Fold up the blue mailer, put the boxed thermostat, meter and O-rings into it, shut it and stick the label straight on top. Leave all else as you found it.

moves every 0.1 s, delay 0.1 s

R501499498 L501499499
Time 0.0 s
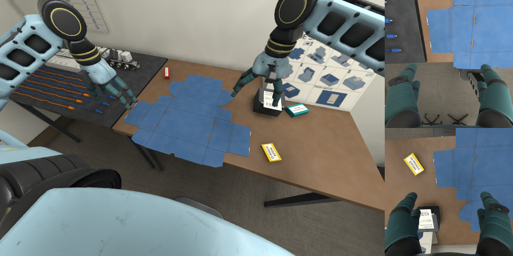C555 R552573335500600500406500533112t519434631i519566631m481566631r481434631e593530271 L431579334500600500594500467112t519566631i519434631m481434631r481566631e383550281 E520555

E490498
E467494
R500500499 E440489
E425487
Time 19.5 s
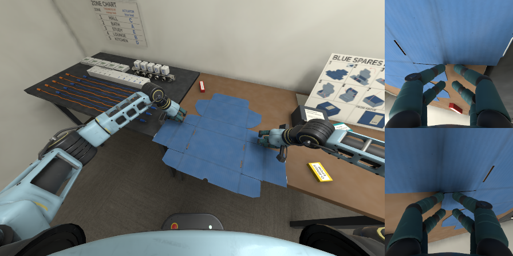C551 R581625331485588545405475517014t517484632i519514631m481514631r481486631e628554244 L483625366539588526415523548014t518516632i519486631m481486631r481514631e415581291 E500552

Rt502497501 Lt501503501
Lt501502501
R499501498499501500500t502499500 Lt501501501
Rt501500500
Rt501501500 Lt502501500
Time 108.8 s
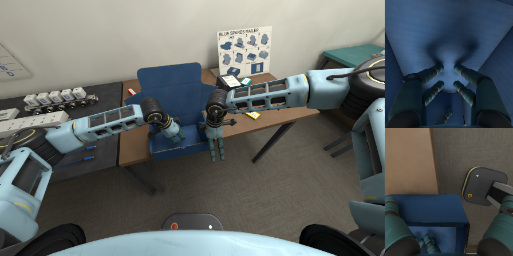C551 R519623326500600502525502403112t519409615i519594613m481594613r481406613e583535299 L483625336530593521456493590017t519516631i519483631m481483631r481517631e401572286 E500552

R503517494499501496500
R504515497500501490500t499496497r500498497
R507513498501501484500t499496496r500498497
R508509499501502482500 Li500479504
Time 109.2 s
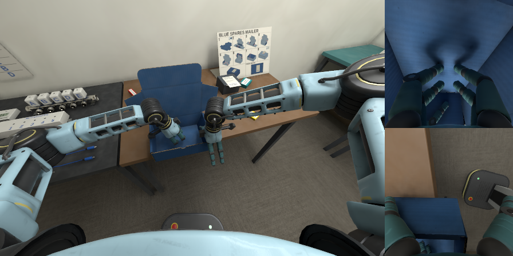C551 R520627326505600505526504404112t519405612i519594613m481594613r481406613e581535300 L483626337530593522456493590017t519516631i519483631m481483631r481517631e401573287 E500552

R509505499499503482500
R508502499498505483500r500499498
R508499499498506484500t500496496
R507498499499506485500t500495496r500500499
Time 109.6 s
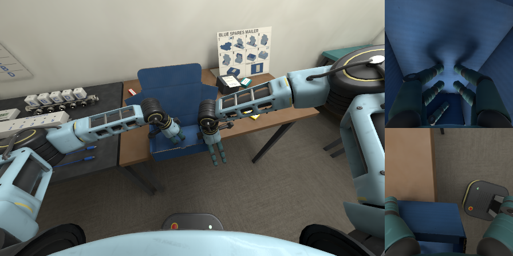C551 R522626326519598510529504404112t518408615i519594613m481594613r481405612e575533301 L483625337530593521456493590017t519516631i519483631m481483631r481517631e401572287 E500552

R506498500499506488500t500495495
Rt500496496
Li500480504
R502503498498506499500
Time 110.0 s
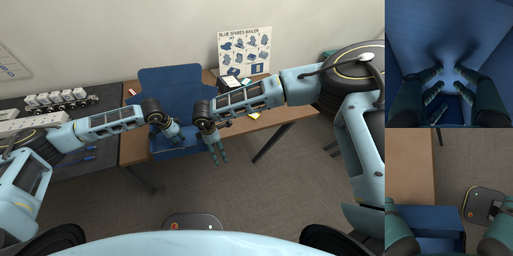C551 R523625326528595510527502404112t518404612i519594613m481594613r481406613e570532301 L483625337530593521456494590017t519516631i519483631m481483631r481517631e401572286 E500552

R500505498497507503500t501499499
R499508498496510507500
R499510497495512510500t501501500
R499512497495512511500t500501501
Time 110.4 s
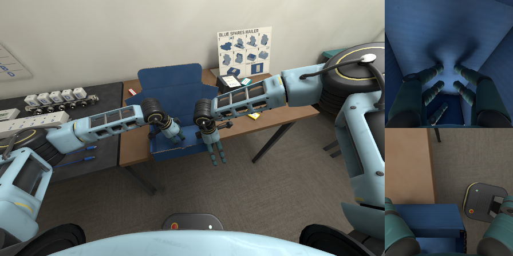C551 R522625326523597508522503403112t519403610i519594613m481594613r481406613e571532302 L483625337530593522456493590017t519516631i519483631m481483631r481517631e401573286 E500552

R500513498495511511500 Li500481504
R502512498495509507500t500498498
R503511498495507504500
R504512499495505503500r500498497
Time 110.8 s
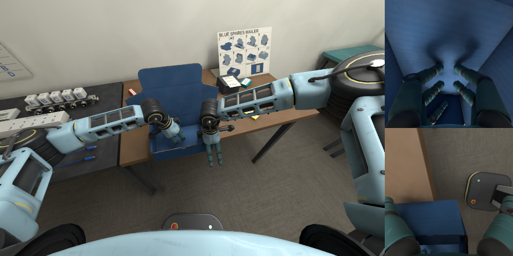C551 R520628325511599506515504401112t519405612i519594613m481594613r481406613e577535301 L484625337530593522456493590017t519516631i519483631m481483631r481517631e401573287 E500552

R503514499495504503500
R503516499495504504500r500497497
R502516498496504504500t499499499
R502513498
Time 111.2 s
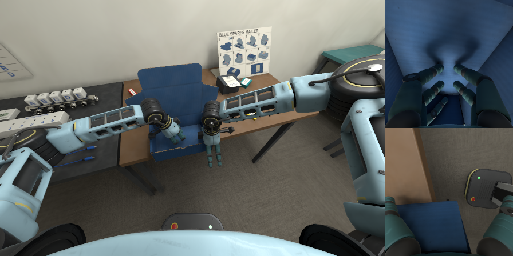C551 R520630325507600504516503401112t519406613i519594613m481594613r481406613e578537301 L483625337530593522456493590017t519516631i519483631m481483631r481517631e401573287 E500552

R502509499496504501500m500501499
Rt500498499
hold
R503509499 Li500481504
R503508499496503499500m500502499
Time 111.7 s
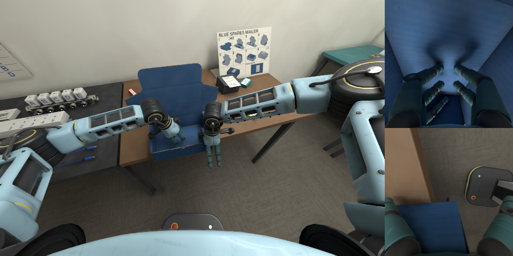C551 R519631325504600504515503401112t518404612i519594613m481594613r481405612e579538302 L483625337530593522456493590017t519516631i519483631m481483631r481517631e401573287 E500552

R504505499497500496500r500499499
R505502499497497493500t500501501m500501499
R506498500498495491500
R505495499499494490500r500501500
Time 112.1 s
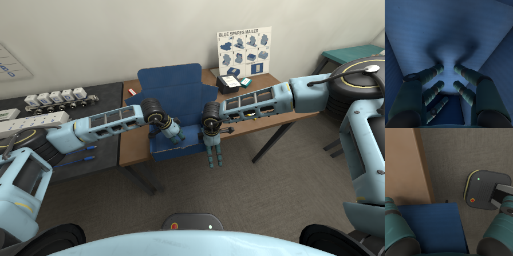C551 R520631325509599504519503402112t518405612i519594613m481596612r481404611e578537301 L483625337530593521456493590017t519516631i519483631m481483631r481517631e401572287 E500552

R504493499500496489500t500501500m500499501
R504491499500499489500
R504491499501501489500
R504490500502501489500t501498498 Li500483504
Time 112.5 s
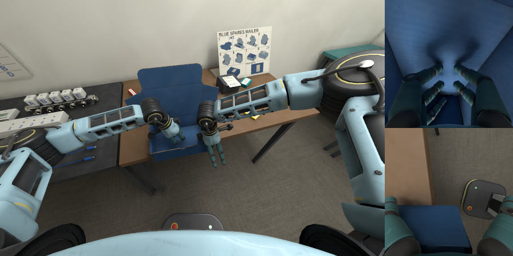C551 R522629325519598506525501403112t518408615i519594613m481595613r481408615e574535301 L483625336530593521456494590018t519516631i519482631m481483631r481517631e401572286 E500552

R503492500502501490500t501496496r500495495
R502494500502501493500t501495495r500494494
R502496500t500495495r500493493 Li500484504
Rr500492493
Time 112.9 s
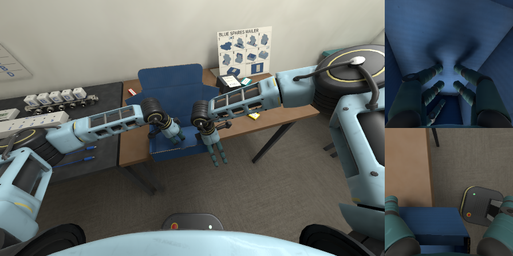C551 R524626325530595507525499403112t519409616i519594613m481595613r481410616e569533302 L483625336530593521456494590018t519516631i519482631m481483631r481517631e401572286 E500552

R500499500501504502500t500494494r500491492 Li500485504
R498501501501506505500t500493494r500491492
R497503500501509509500t499493493r500492491
R496506500500510512500r500493493e515504498 Li500486505
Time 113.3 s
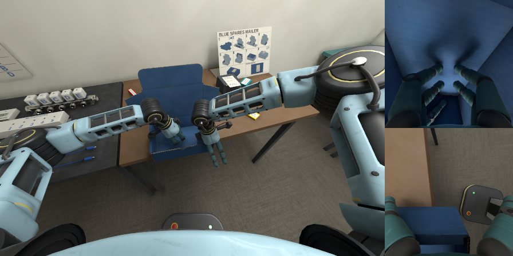C551 R523626325527596505522499403112t519404611i519594613m481595613r481405613e570534302 L483625336530593521456494590018t519516631i519482631m481483631r481517631e401572286 E500552

R497507500499511513500e517503497
R498507500499510512500e517504497
R499506501499507508500e513505498 Li500486504
R500506502499505505500t500498498r500497496
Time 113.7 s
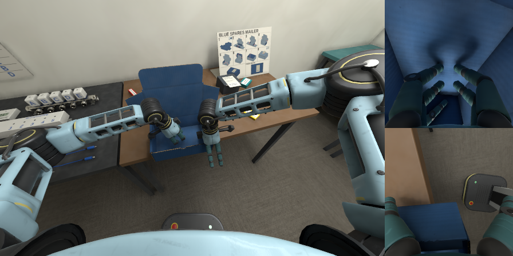C551 R521628324514599502514500401112t518406613i519594613m481595613r481403611e575535302 L483625337530593521456494590017t519516631i519483632m481483631r481517631e401573287 E500552

R500508502499503504500t500499499
R500510502499503505500r500499498 Li500486503
R500512501499502505500r500500499
R500513501499501505500r500501500
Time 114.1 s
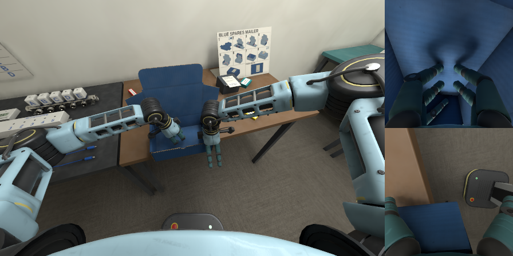C551 R520630324510600502513501401112t518406613i519594613m481595613r481402609e577536302 L483625337530593521456494590017t519516631i519483632m481483631r481517631e401572287 E500552

R500511500r500499497
Li500487503
R501508500r500493493
Rm500500499r500490490
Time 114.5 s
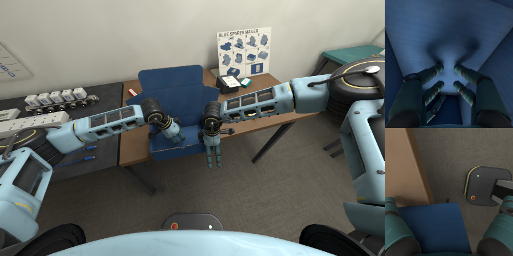C551 R520631325506600503512502401112t518406613i519594613m481595613r481412618e578538302 L483625337530593521456494590017t519516631i519483631m481483631r481517631e401573287 E500552

Rr500489489
Rm500500499r500489489 L498508500t500503500i500484503m500497500r500503500
R502505500498498501500m500501498r500491490 L494501500499503503500
R502502500498496502500r500493492 L488493501497506505500i500484503m500498500r500502500
